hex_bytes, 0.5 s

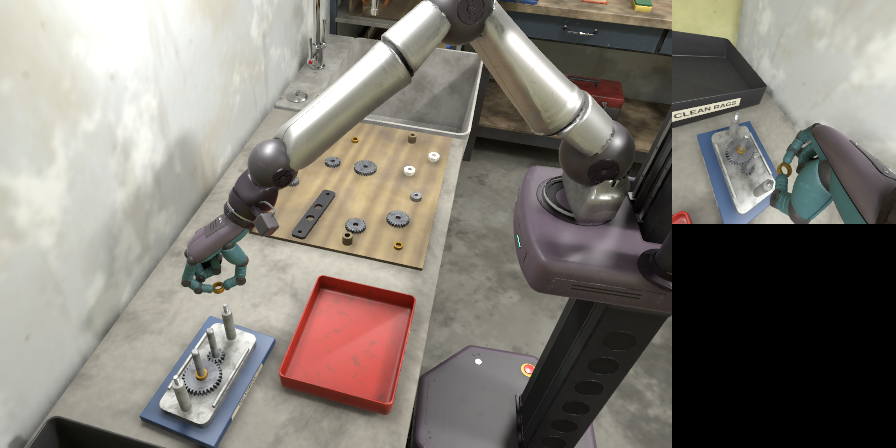R -184 672 560, 5 99 -17, -97 0 -24, 7, tips 18 31 106, 18 61 108, 7 45 63, -10 43 56, -22 41 51. Base. Camera 1697, 1 68 73, 100 -1 0

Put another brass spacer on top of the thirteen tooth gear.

8BE8F6924800800800FFF800800800800800800800800800800800800800800800800800800
